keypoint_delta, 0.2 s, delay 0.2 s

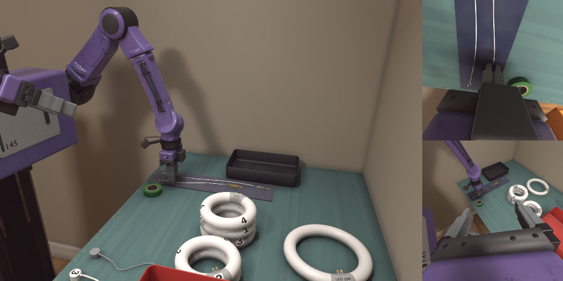R -330 207 669, 67 53 52, 69 -18 -70, 94. L -135 558 971, 0 100 0, -25 0 -97, 6. Base. Camera 573, 0 39 92, 100 0 0

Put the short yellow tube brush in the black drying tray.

R501500500 L500499500502500506499500494 B500500500
